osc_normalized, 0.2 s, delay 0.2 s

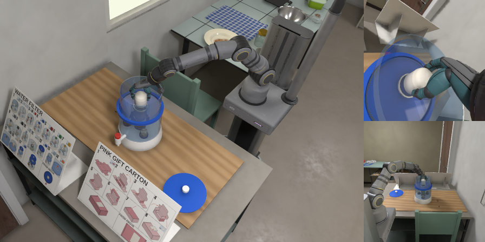R 542 -343 269, -1 1 -100, 50 -87 -1, 51, tips 13 8 105, 20 72 105, 5 72 105. Base. Camera 1317 350 1317, -57 -34 -75, -61 78 11

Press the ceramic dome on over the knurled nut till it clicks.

[-0.001, 0.003, -0.029, 0.000, 0.000, 0.000, 0.10, 0.000, 0.000, 0.000, 0.000, 0.000, 0.000, 0.000, 0.000, 0.000, 0.000, 0.000, 0.000]
